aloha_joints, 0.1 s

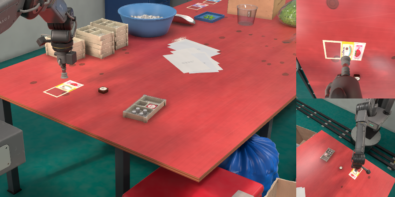R joints -15 76 22 49 -25 59 -74, 645 258 39, 0 0 -100, 95 31 0, 40. Torso joints 215. Base. Camera -382 -844 680, 72 54 -43, 60 -80 2
[-0.256, 1.324, 0.380, 0.860, -0.438, 1.022, -1.288, 1.00, 0.215, 0.000, 0.000, 0.000]

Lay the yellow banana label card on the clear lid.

[-0.263, 1.370, 0.375, 0.819, -0.441, 1.012, -1.295, 1.00, 0.215, 0.000, 0.000, 0.000]
